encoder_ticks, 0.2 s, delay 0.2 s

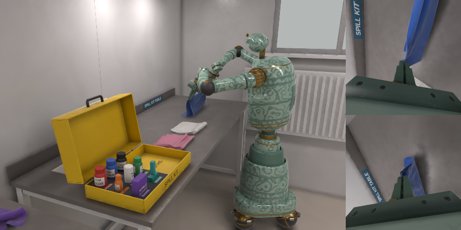R joints 125 31 -120 113 -126 73 -24, 541 -130 146, 46 0 -89, -89 0 -46, 3. L joints 88 44 -75 115 95 -110 14, 539 180 146, 46 1 -89, -89 -1 -46, 2. Torso joints 289. Base. Camera -260 2138 667, 41 -86 -30, -90 -43 -1
3467,2396,681,3329,619,2882,1776,3,3048,2544,1190,3361,3128,799,2210,2,289,0,0,2048

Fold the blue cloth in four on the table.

3443,2402,660,3399,537,2888,1865,0,3007,2571,1169,3433,3073,811,2254,0,289,0,0,2048
